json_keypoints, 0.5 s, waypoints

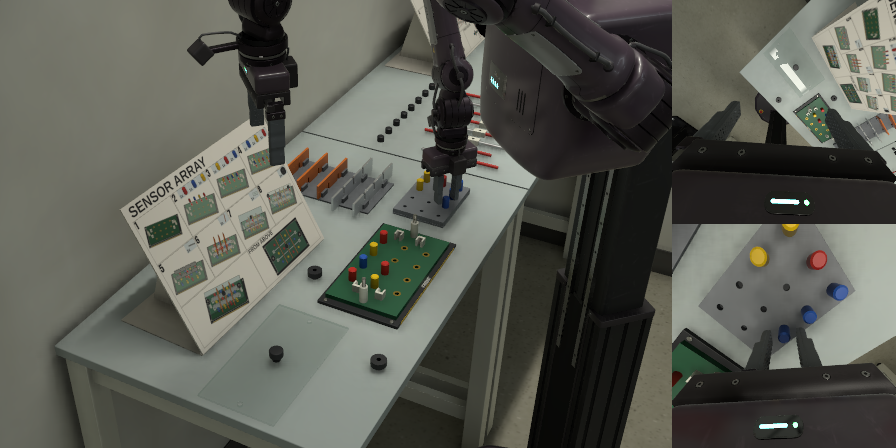R 23 -422 894, 0 0 -100, -99 -12 0, 30. L 512 -12 1336, 0 0 -100, 0 -100 0, 110. Base. Camera 764 1111 1967, -25 -79 -56, -95 30 0
{"right": {"points": [23.5, -421.7, 1014.4, 48.4, -418.9, 894.4, -1.7, -425.1, 894.4]}, "left": {"points": [512.0, -12.5, 1456.1, 511.8, -77.3, 1336.0, 511.8, 52.7, 1336.2]}, "base": [0.0, 0.0, 0.000]}

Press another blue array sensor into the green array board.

{"right": {"points": [23.9, -421.4, 1006.7, 48.8, -418.7, 886.7, -1.3, -424.9, 886.7]}, "left": {"points": [512.1, -12.0, 1456.0, 511.8, -76.8, 1335.9, 511.8, 53.2, 1336.1]}}
